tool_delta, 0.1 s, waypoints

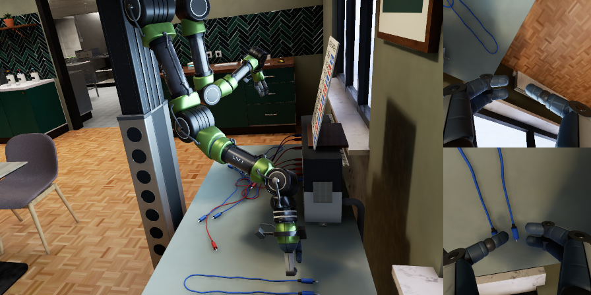R 124 634 691, 13 99 4, 25 -7 97, 24, tips 0 -21 129, 12 20 130, -12 20 131. L 177 406 1754, 16 99 2, -27 2 96, 24, tips 0 21 130, 12 -20 130, -12 -20 130. Base. Camera 679, -4 36 93, 99 11 0

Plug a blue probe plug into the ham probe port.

R484499536499500492501t500500501i500500500m500500500 L500500500500500501500t500500500i500501500m500500500
